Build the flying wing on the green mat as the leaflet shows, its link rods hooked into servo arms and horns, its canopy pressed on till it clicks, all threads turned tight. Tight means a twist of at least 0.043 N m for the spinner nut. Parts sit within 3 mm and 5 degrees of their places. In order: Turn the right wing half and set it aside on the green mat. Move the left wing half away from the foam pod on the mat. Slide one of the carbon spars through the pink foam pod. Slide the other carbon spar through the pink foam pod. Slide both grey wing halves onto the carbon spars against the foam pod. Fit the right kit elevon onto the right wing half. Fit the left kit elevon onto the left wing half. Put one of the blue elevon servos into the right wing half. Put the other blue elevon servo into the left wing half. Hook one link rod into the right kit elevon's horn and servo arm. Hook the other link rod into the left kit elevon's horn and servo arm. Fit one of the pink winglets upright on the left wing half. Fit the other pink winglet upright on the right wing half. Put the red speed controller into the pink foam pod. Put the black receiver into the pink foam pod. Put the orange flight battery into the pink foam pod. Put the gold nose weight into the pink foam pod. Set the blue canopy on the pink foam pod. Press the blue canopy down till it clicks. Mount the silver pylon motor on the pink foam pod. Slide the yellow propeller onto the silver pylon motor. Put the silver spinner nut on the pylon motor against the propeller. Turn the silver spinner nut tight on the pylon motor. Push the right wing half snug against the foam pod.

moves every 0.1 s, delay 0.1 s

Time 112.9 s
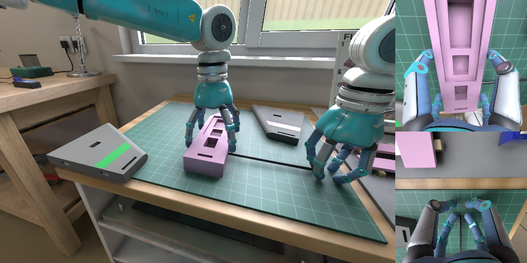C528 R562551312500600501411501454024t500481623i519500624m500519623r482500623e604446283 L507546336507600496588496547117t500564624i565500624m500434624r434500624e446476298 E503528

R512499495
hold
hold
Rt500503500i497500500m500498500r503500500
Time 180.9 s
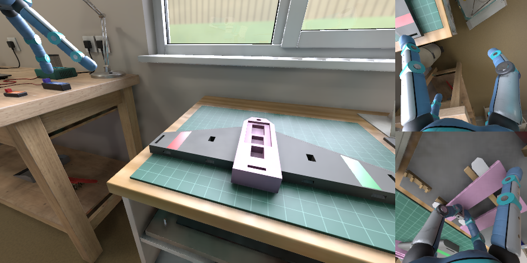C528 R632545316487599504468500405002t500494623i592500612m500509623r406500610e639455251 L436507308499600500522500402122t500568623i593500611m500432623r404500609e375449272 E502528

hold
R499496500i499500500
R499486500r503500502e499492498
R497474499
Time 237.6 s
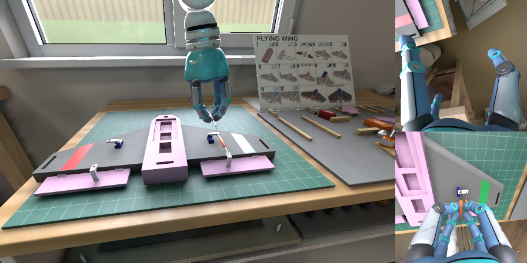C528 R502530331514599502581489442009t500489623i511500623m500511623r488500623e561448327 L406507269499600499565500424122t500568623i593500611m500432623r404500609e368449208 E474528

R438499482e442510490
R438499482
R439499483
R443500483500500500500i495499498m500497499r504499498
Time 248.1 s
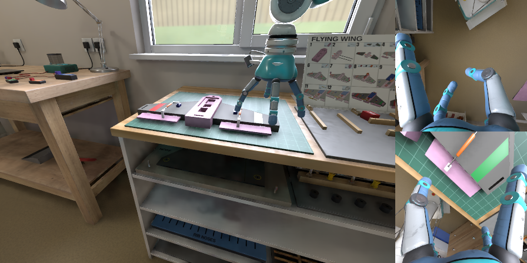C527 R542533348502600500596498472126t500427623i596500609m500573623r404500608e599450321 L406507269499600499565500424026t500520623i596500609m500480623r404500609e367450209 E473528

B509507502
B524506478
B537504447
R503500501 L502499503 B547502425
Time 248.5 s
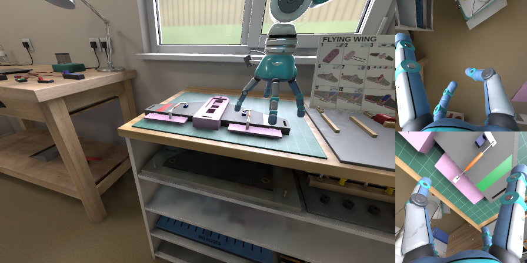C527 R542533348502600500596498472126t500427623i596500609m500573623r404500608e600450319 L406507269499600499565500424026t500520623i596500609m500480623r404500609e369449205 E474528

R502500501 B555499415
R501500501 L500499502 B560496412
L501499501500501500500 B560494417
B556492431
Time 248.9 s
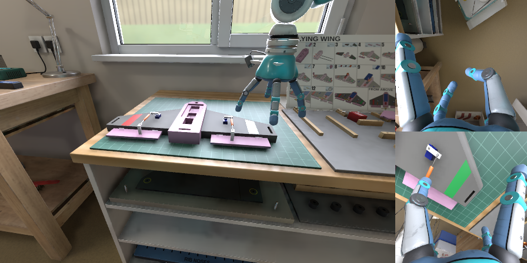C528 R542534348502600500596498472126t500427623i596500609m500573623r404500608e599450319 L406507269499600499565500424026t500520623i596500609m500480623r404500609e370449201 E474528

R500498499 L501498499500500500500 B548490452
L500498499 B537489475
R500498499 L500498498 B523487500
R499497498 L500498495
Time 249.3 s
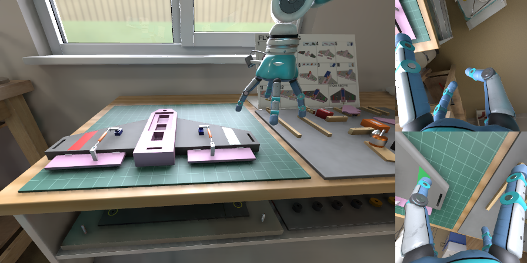C528 R542534347502600500596498472126t500427623i596500609m500573623r404500608e601450317 L406507269500600499565499424026t500520623i596500609m500480623r404500609e369449206 E474528

hold
hold
hold
hold
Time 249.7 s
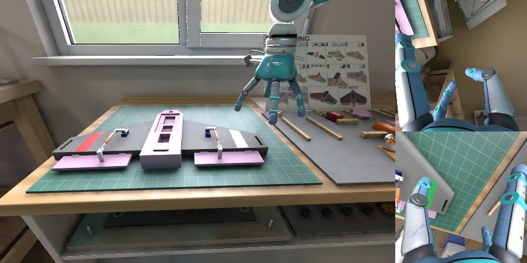C528 R542533348502600500596498472126t500427623i596500609m500573623r404500608e601450319 L406507269499600499565500424026t500520623i596500609m500480623r404500609e368449208 E474528

hold
hold
hold
hold
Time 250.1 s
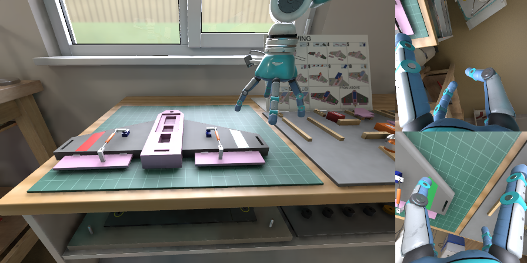C528 R542533348502600500596498472126t500427623i596500609m500573623r404500608e601450319 L406507269499600499565500424026t500520623i596500609m500480623r404500609e368449208 E474528

R500499499
R505498500t500508500m500493500 B500500500
R515499503500499500500t500513500m500488500
R526500509500497500500t500512500m500488500
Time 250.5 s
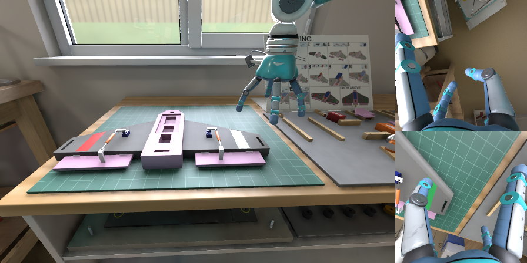C528 R543533348502600500596498473123t500432623i596500609m500569624r404500608e601450319 L406507269499600499565500424026t500520623i596500609m500480623r404500609e368449208 E474528

R539499511500496500500t500509500m500489500
R549498513500495500500t500506500m500489500
R554500516500495500500t500505500m500489500
R557500518500495501500t500505500m500489500 L500499501
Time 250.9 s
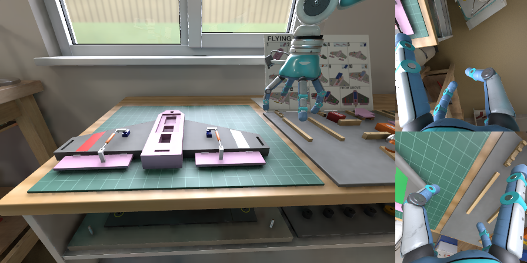C528 R561534354502600500598498479097t500444623i596500609m500554623r404500608e610450313 L406507269499600499565500424026t500520623i596500609m500480623r404500609e368449208 E474528

R558499518500494500500t500506500m500489500
R558500517500494500500t500507500m500488500
R557500518500494500500t500508500m500488500
R558500518500494500500t500508500m500493500e506500494
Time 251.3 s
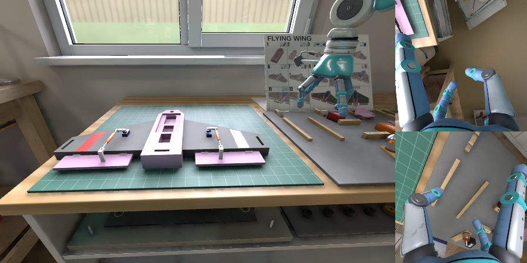C528 R586534362501600499599499487076t500451623i596500609m500541623r404500608e619451306 L406507269499600499565500424026t500520623i596500609m500480623r404500609e368449208 E474528

R558500518500494500500t500508500m500495500
R557499518500494500500t500511500m500496500
R557500517500494500500t500502500m500495499r501500500
R556500517500494500500t500501500m500498500r501500500
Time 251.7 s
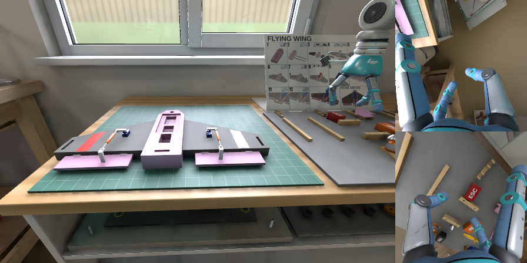C528 R611535371500600499600500495058t500463623i596500609m500534624r404500608e621453304 L406507269499600499565500424026t500520623i596500609m500480623r404500609e368450208 E474528

R554500517500495500500t500502500m500498500r500500499
R549502515500495499500t500501500m500501500r499500499
R539508511500496499500t500501500m500499500
R527514508501497500500t500504499i499500501m500495499r500500501
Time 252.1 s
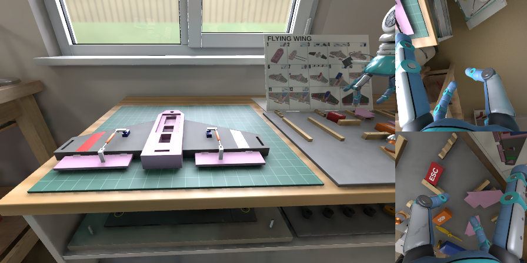C528 R632536378500600498600500503056t500463623i596500609m500533623r404500608e617461310 L406507269499600499565500424026t500520623i596500609m500480623r404500609e368450208 E474528

R514517504t500504500i500500499m500501500r499500500
R505515500t500504499i499500501m500496499r502500502
R501508499500500499500t500501500i501500499m500502500r501500500
hold
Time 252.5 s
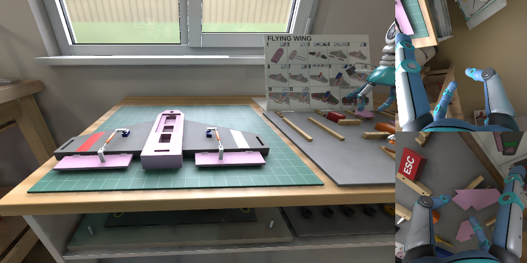C528 R637543379499600499600501505049t500467623i594500610m500530623r404500609e613470314 L406507269499600499565500424026t500520623i596500609m500480623r404500609e368449208 E474528

Rr499500499
R500498500 L500499499
R500500500
R500505500
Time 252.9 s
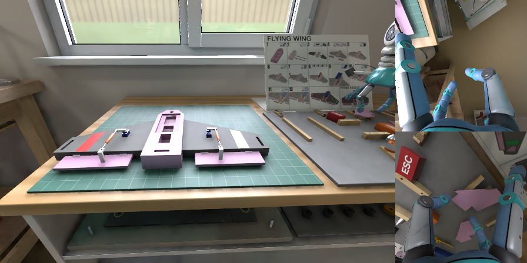C528 R637544379500600499600500505051t500467623i595500610m500532623r404500608e612471314 L406507269499600499565500424026t500520623i596500609m500480623r404500609e368450208 E474528

R500509501
R500510501
R499508500
hold
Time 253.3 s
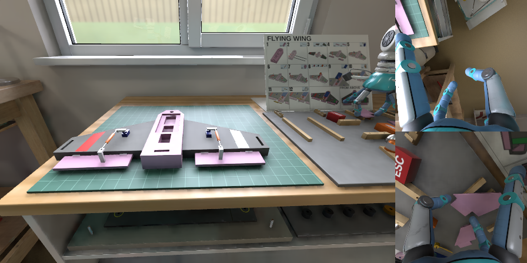C528 R637548380500600499600500505051t500467623i595500610m500532623r404500608e611474315 L406507269499600499565500424026t500520623i596500609m500480623r404500609e368450208 E474528

R500500499
R501499499500501500500t500501500m500499500
Rt500504500m500496500
hold
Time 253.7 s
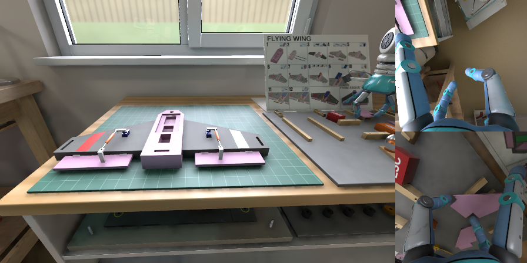C528 R637549380500600499600500504050t500468623i595500610m500532623r404500608e610475316 L406507269499600499565500424026t500520623i596500609m500480623r404500609e368450208 E474528

Rt500504500m500496500
Rt500504500m500496500
Rt500504500m500496500
Rt500504500m500499500
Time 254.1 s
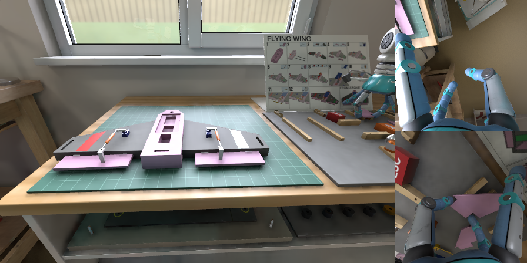C528 R637549380500600499600500504041t500473623i595500610m500527623r404500608e610476316 L406507269499600499565500424026t500520623i596500609m500480623r404500609e368450208 E474528

Rt500504500m500501500
Rt500504500
Rt500501500i501500499m500495499r501500501
Ri499500500r503500503
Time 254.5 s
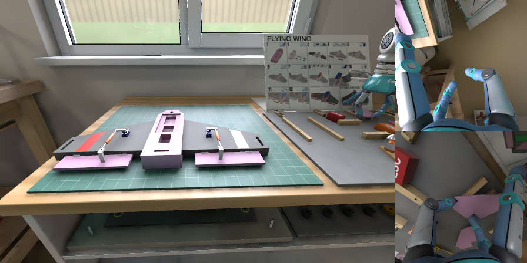C528 R637549380500600499600500504038t500477623i595500610m500528623r404500608e610475316 L406507269499600499565500424026t500520623i596500609m500480623r404500609e368450208 E474528

Ri499500501m500494499r504500503
Rt500502499i499500501r504500504
hold
Rr502500502
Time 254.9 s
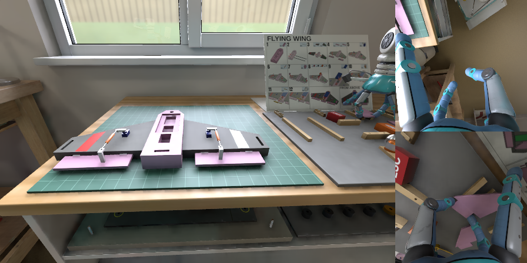C528 R637549380500600499600500504037t500476623i593500612m500526623r408500612e610475316 L406507269499600499565500424026t500520623i596500609m500480623r404500609e368450208 E474528

hold
Rr499500499
hold
R499500500
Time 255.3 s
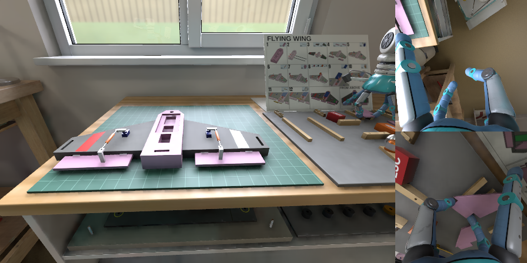C528 R637549380500600499600500504036t500476623i593500612m500526623r409500613e610475316 L406507269499600499565500424026t500520623i596500609m500480623r404500609e368450208 E474528

hold
hold
R499488500 L504490502500497498500
R496474499500499501500 L508483507499493495500
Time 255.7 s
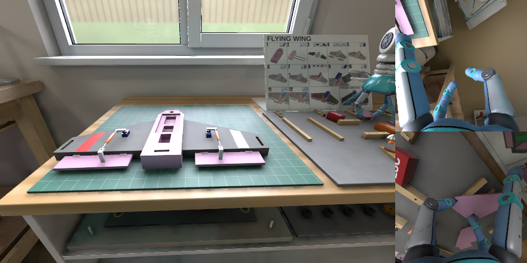C528 R637548380500600499600500504036t500476623i593500612m500526623r410500614e610476316 L406507269500600499565499424026t500520623i596500609m500480623r404500609e368450208 E474528

R488462494500496502500 L517487516498484489500
R476458489500492503500 L525497524497475484500
R461468484500487506500 L529501529496470481500
R449481479500483508500 L530501530496470480500
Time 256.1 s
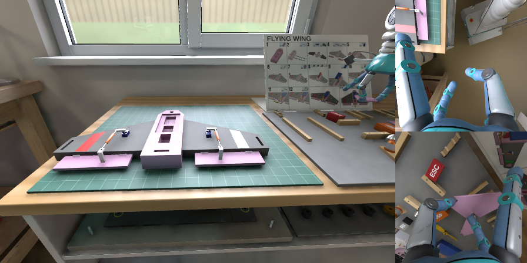C528 R629533377497600499599503512036t500476623i593500611m500526623r410500614e617461310 L414503277518598498582484446026t500520623i596500609m500480623r404500609e370450214 E474528

R443490477500481508500 L531501529496470480500
R441493476501481509500e509485485 L531502528496470480500e504511513
R440495476500481509500 L531502529497469480500
R440495476500481509500 L531501529497469480500
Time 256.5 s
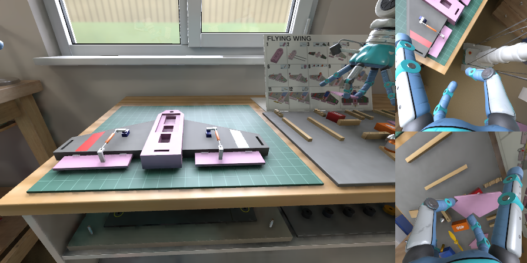C528 R605529367485599497591515539036t500476623i593500611m500525623r410500614e623452301 L428504291545589507589456488026t500520623i596500609m500480623r404500609e372455222 E474528

R442496476500480508500 L530501527496471481500
R442495476500481508500 L527501525497473483500
R442495477500481509500 L522501520498478486500
R442495477500481509500 L516500513498485490500
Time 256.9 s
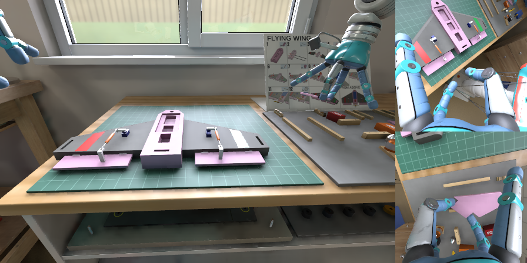C528 R579527356476597492573524564035t500476623i593500611m500525623r410500614e624450300 L441505304560575526571434526026t500520623i596500609m500480623r404500609e373460226 E474528

R442495477500481509500 L508499506499493495500
R442495477501482509500e487499514 L502499501500498498500
R442495476503482509500 L500499500
R441494476504482510500
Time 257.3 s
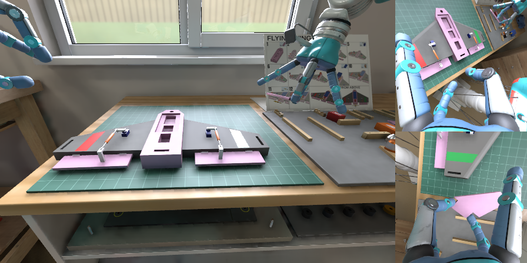C528 R553526346467593484549531581035t500476623i593500611m500525623r410500614e620451304 L444505306563571531563430533026t500520623i596500609m500480623r404500609e374462227 E474528

R442495476505483511500
R443496477505484511500
R443495477506484511500
R442495476507484511500e474504520
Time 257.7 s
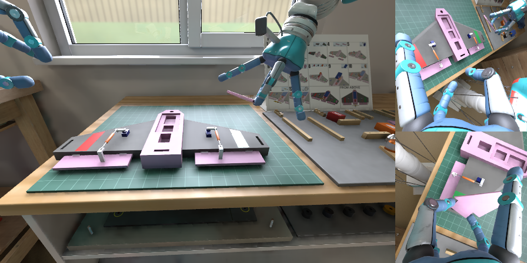C528 R528524335457588481521530593035t500476623i593500611m500525623r410500614e613452312 L444505306563571531563430533026t500520623i596500609m500480623r404500609e374462228 E474528

R442495476507484512500e469504521
R442495477506484512500
R442495477506484512500
R442495477507484511500
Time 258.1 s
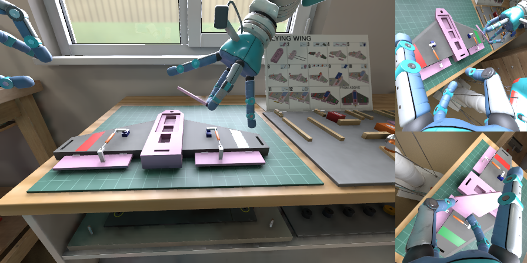C528 R502522325447582477493522597035t500476623i593500611m500525623r410500614e600455321 L444505306563571531563430533026t500520623i596500609m500480623r404500609e374462228 E474528

R442495477507485511500e459510517
R443495477507485512500e457509514
R447495479506485511500 Le501497501
R453495481505487509500
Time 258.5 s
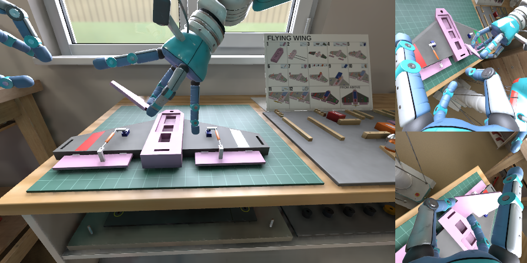C528 R477520315440575472468509594035t500476623i593500611m500525623r410500614e581459328 L444505306563571531563430533026t500520623i596500609m500480623r404500609e374462228 E474528

R465496486504491507500
R477497490503494505500
R489498495502497503500
hold
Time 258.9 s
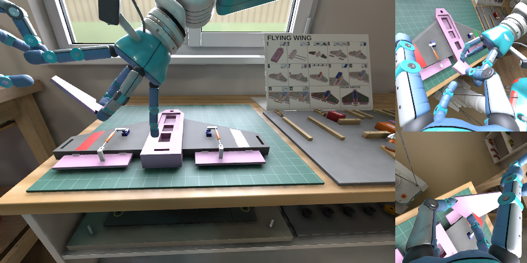C528 R463519309437571468455501589035t500476623i593500611m500525623r410500614e568464330 L444505306563571531563430533026t500520623i596500609m500480623r404500609e374461228 E474528

hold
R501499499
hold
hold
hold
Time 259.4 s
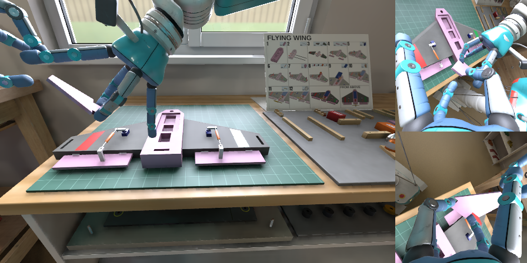C528 R463519309437571468455501589035t500476623i593500611m500525623r410500614e567464330 L444505306563571531563430533026t500520623i596500609m500480623r404500609e374461227 E474528

hold
R501498499
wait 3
L503504498502499498500
L507509498503499496500
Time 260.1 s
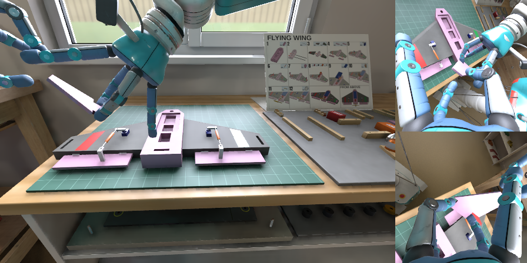C528 R463519309437571468455501589035t500476623i593500611m500525623r410500614e567464330 L444505307563571532563430533026t500520623i596500609m500480623r404500609e374461227 E474528

L509510500
L510509503
R501499499 L511509504
L509508504
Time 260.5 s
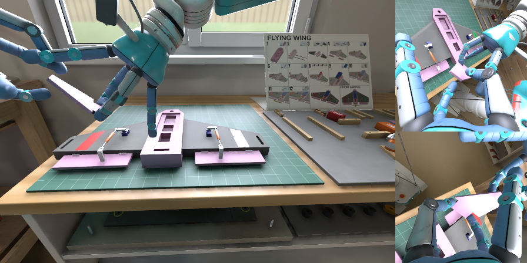C528 R463519309437571468455501589035t500476623i593500611m500525623r410500614e567464330 L448510307565568534560427532026t500520623i596500609m500480623r404500609e374464228 E474528

L505504502
L502500500
hold
L501498499500500499500t500496500m500505500
Lt500495500
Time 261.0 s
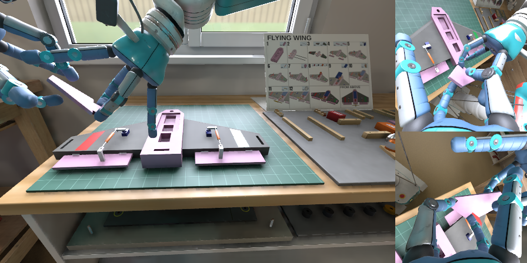C528 R463519309437571468455501589035t500476623i593500611m500525623r410500614e567464330 L449512308565568534560427532026t500520623i596500609m500480623r404500609e376465231 E474528

L500499499t500495500m500505500
Lt500495500m500506500
Lt500495500m500506500
Lt500495500m500506500
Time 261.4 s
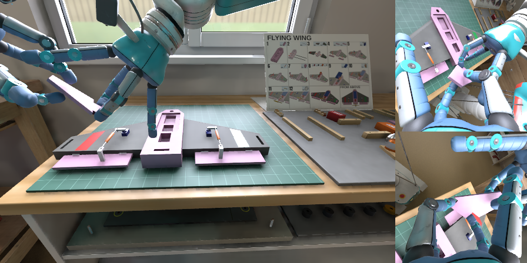C528 R463519309437571468455501589035t500476623i593500611m500525623r410500614e567464330 L449512308565568534560426532015t500514623i596500609m500486624r404500609e375466230 E474528

Lt500495500m500506500
Lt500495500m500506500
Lt500495500m500506499
Lt500498499m500504498
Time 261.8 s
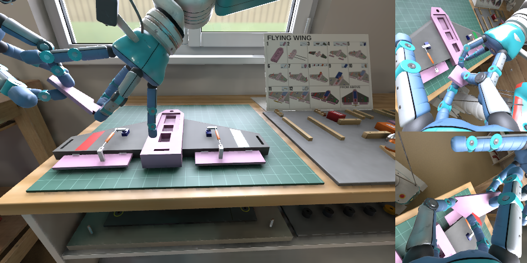C528 R463519309437571468455501589035t500476623i593500611m500525623r410500614e567464330 L449512308565568534560426532003t500508624i596500609m500492624r404500609e375466230 E474528

Lt500498498i498500501m500504497r501500501
Li497500502r502500501
Li497500503r502500502
hold
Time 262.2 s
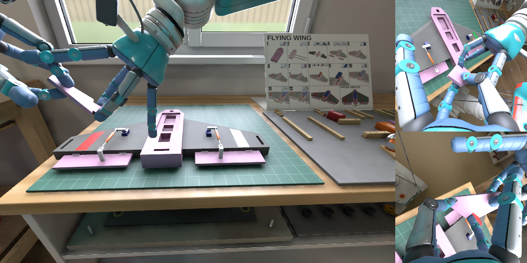C528 R463519309437571468455501589035t500476623i593500611m500525623r410500614e567464330 L449512308565568534560426532002t500508623i594500610m500493624r405500610e375466230 E474528

Li498500502r502500502
Rm500498499r498500498 Li499500500r501500501
Rt500501500m500499500r499500499
Rt500499500m500501500r499500500 Li499500500
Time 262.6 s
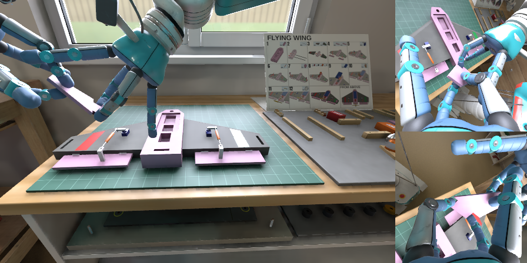C528 R463519309437571468455501589036t500476623i593500611m500525623r410500614e567464330 L449512308565568534560426532002t500508623i592500612m500493623r407500611e375466230 E474528

Rt500498500m500502500r499500499
Rt500496500m500503500
Rm500503500
Rt500497500i501500499m500502500r498500499
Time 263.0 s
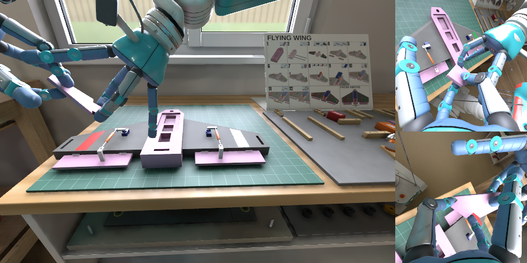C528 R463519309437571468455501589040t500474623i593500611m500528623r411500614e567464330 L449512308565568534560426532002t500508623i591500612m500493623r407500611e375466230 E474528

Ri502500498r496500497
R501497500i503500498r495500496
R507491503
R513484505i503500497r497500497 L500499499499498500500
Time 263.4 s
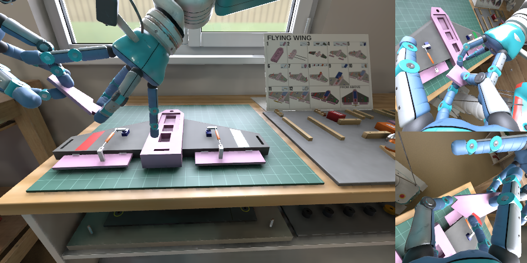C528 R463519309437571468455501589045t500471623i593500611m500529623r407500611e567464330 L449512308565568534560426532002t500508623i591500612m500493623r407500611e375466230 E474528

R516483506 L498499501494492500500
R515485506 L495500502489486500500
R517489506501501496500 L493502504484479499500
R521493506503502491500 L491503505479473499500
